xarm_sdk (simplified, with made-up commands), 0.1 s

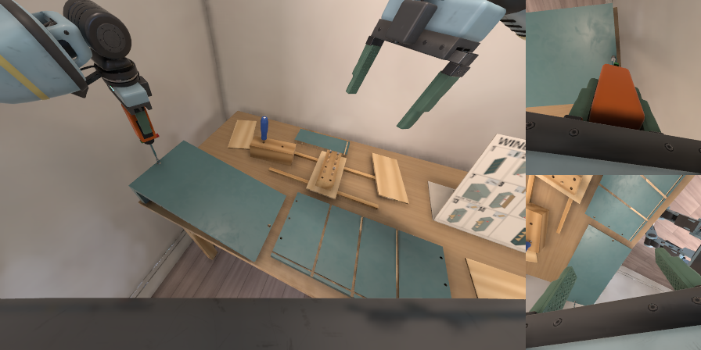R 461 -190 423, -6 17 -98, -94 -35 0, 108. L 596 329 291, 10 21 -97, 69 69 22, 42. Base. Head 0 50. Camera 182 -1 565, 64 0 -77, 0 -100 0
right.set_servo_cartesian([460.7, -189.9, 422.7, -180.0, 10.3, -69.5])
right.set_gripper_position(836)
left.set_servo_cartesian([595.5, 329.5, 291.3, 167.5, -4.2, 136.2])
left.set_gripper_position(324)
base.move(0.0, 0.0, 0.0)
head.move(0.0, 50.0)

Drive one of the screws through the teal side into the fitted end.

right.set_servo_cartesian([461.7, -189.1, 422.9, -180.0, 10.3, -69.5])
left.set_servo_cartesian([596.5, 331.4, 284.3, 167.3, -4.3, 135.8])
left.set_gripper_position(252)
base.move(0.0, 0.1, 0.0)
